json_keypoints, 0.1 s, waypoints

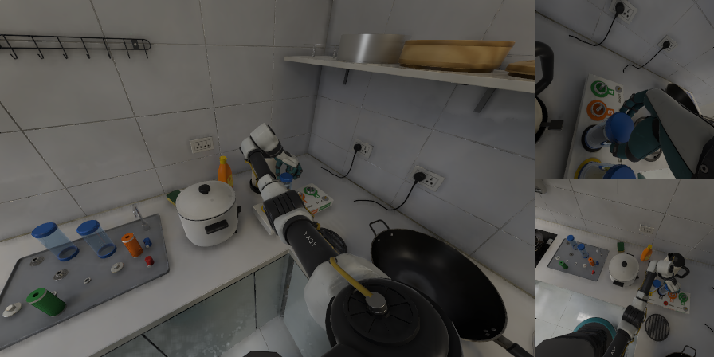R 478 -607 1003, 1 0 -100, -60 -80 0, 53, tips 15 12 125, 24 80 125, 6 80 125, -10 43 56, -22 42 51. Base. Head -45 34. Camera 73 -68 1465, 56 -59 -58, -71 -71 2
{"arm": {"points": [477.8, -606.4, 1122.5, 500.5, -577.7, 1002.5, 456.4, -636.2, 1002.5], "thumb": [14.8, 11.9, 124.7], "index": [24.3, 80.2, 125.5], "middle": [6.1, 80.1, 125.4], "ring": [-10.0, 42.7, 55.6], "little": [-21.9, 41.8, 51.0]}, "base": [0.0, 0.0, 0.000], "head": [-0.787, 0.591]}

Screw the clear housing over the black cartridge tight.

{"arm": {"points": [477.8, -606.6, 1122.2, 497.9, -573.1, 1002.2, 458.8, -640.8, 1002.2], "thumb": [15.0, 10.2, 124.6], "index": [24.2, 83.5, 125.6], "middle": [6.2, 83.5, 125.4], "ring": [-10.2, 42.2, 56.1], "little": [-20.7, 40.0, 52.5]}, "base": [-0.1, -0.2, 0.001], "head": [-0.773, 0.595]}
